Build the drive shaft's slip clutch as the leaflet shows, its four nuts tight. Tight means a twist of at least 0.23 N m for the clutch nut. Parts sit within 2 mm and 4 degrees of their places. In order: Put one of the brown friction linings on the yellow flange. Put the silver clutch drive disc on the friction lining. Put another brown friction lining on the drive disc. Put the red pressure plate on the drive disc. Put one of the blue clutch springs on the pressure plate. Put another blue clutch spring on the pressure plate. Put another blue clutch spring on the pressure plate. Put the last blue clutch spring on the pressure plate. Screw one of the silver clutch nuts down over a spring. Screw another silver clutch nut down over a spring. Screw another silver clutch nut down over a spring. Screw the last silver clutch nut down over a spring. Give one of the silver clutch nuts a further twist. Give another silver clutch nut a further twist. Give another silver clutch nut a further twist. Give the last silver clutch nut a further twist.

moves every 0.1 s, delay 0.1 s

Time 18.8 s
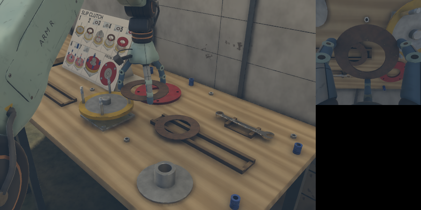C529 R490596457501600499478501597142t500417646i567536647m431537647e467499381

R454497527
R454500526
R458503524
R465507520t499513504i486492504
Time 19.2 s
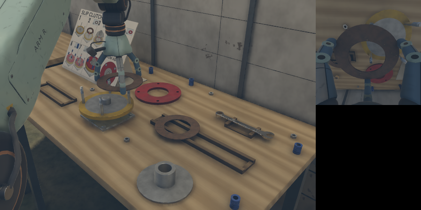C529 R470595470501600499478501597142t500417645i567536647m431537647e458506388

R476510514
R487513508
R495511503
Rt499514504i486491504m516488504
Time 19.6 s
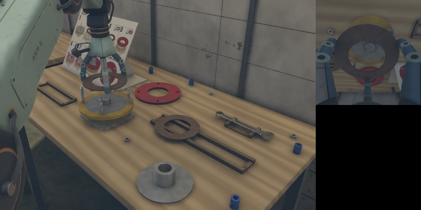C529 R459599476501600499478501597142t500417646i567536647m431537647e453515393

hold
hold
R499505503t499513504
R498511505
